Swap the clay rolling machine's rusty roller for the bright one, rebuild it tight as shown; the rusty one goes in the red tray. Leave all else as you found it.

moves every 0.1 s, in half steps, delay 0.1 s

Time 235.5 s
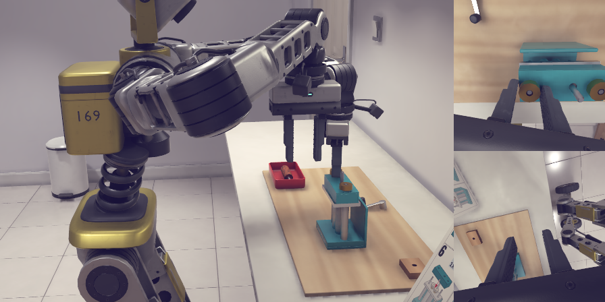C517 R530573480500600500400500494036e494532420 L559606556500600500504500400031e527545621

L500500500500382500500e500494498
L500500500500382500500
L500500500500382500500
L500500500500380498500
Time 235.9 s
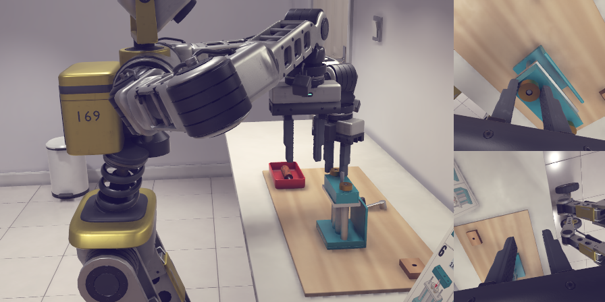C517 R530573480500600500400500494036e494532420 L559606556499600500580501440031e527544621

L500500500500380498500e500496500
L500500500500402500500
L500500500500440500500
L500502500500470500469
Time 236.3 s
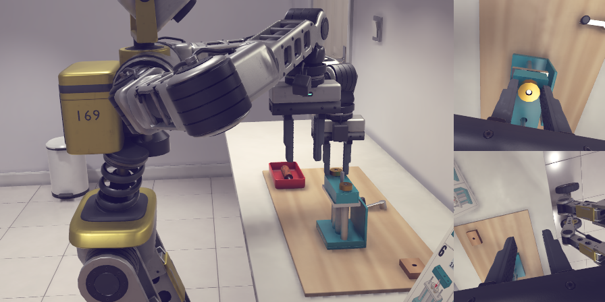C517 R530573480500600500400500494036e494532420 L559606556500600500600500506031e527544621

hold
hold
hold
L500500500500526500500
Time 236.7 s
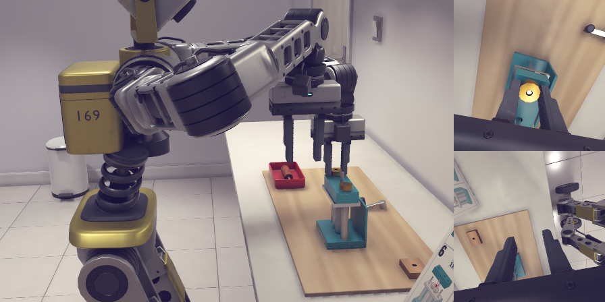C517 R530573480500600500400500494036e494532420 L559606556500600500599500511025e527544621

L500500500500574500500e500496498
L500500500498608500500
L500500500498618500500
L500500500500618500500
